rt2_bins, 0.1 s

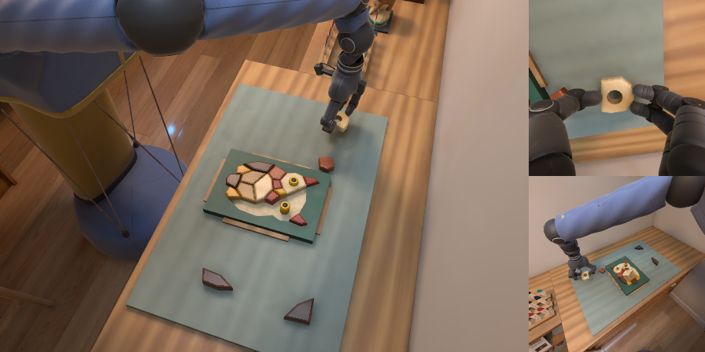R 806 173 67, 0 0 -100, 10 99 0, 43, tips 0 -33 159, 15 32 160, -15 32 160. Base. Camera 980 -578 893, -26 49 -83, 88 47 0

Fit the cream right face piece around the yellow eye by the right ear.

0 128 114 128 128 129 158 208 128 128 128 128 128 128 128 128 128 128 128 128
